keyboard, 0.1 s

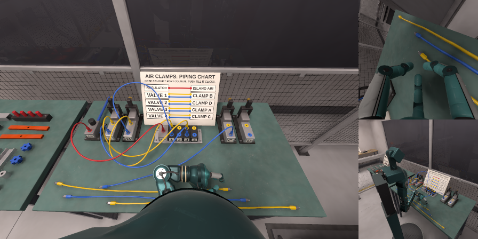R 162 639 179, 79 62 -2, -62 79 2, 25, tips 0 -21 152, 18 11 152, -18 10 152. Base. Head 13 51. Camera 690, 0 78 63, 100 0 0

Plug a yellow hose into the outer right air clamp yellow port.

> d9 f4 s5 k1 q1
